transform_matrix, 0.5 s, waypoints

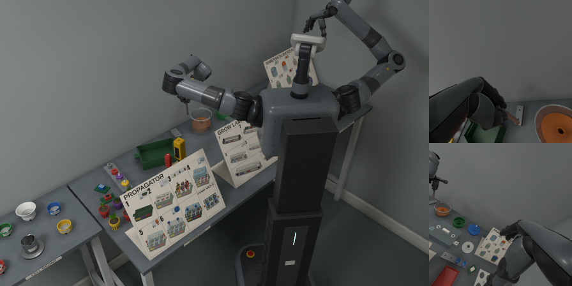R 552 -213 569, 0 0 -100, 87 50 0, 96, tips 17 -13 122, 29 106 123, 6 107 125, -18 107 121. L 556 431 233, 0 0 -100, -35 -94 0, 2, tips 17 -38 123, 24 -58 126, 6 -53 124, -14 -43 56. Base. Camera -1180 430 1366, 77 -6 -64, -9 -100 -1
right matrix: -0.499 0.866 0.003 0.552 0.866 0.499 0.000 -0.213 -0.002 0.003 -1.000 0.569; gripper: 0.096; thumb: 0.017 -0.013 0.122; index: 0.029 0.106 0.123; middle: 0.006 0.107 0.125; ring: -0.018 0.107 0.121
left matrix: 0.935 -0.354 0.000 0.556 -0.354 -0.935 0.001 0.431 0.000 -0.001 -1.000 0.233; gripper: 0.002; thumb: 0.017 -0.038 0.123; index: 0.024 -0.058 0.126; middle: 0.006 -0.053 0.124; ring: -0.014 -0.043 0.056
base: 0.000 0.000 0.000

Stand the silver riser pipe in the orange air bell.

right matrix: -0.501 0.865 0.005 0.551 0.865 0.501 0.009 -0.210 0.005 0.008 -1.000 0.570
left matrix: 0.938 -0.345 0.008 0.554 -0.345 -0.938 0.002 0.434 0.007 -0.004 -1.000 0.233; gripper: 0.000; thumb: 0.019 -0.048 0.120; index: 0.023 -0.047 0.121; middle: 0.006 -0.052 0.123; ring: -0.013 -0.043 0.056
base: 0.000 0.000 -0.142
